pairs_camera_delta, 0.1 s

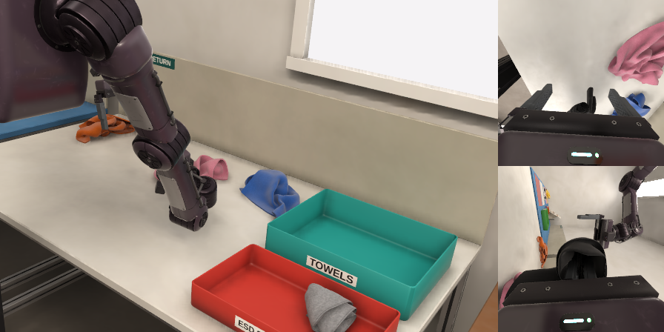R -254 -50 1455, -67 -56 48, 18 -76 -63, 8. L -353 -126 1516, 11 97 22, 68 -23 69, 110. Base. Camera 1551, 8 -92 -39

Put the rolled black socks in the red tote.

R: position x=+0 y=+0 z=+0 rotation rx=+0.1 ry=+0.1 rz=-0.1 grip=-1 | L: position x=+13 y=+9 z=-7 rotation rx=+2.5 ry=-1.2 rz=+2.0
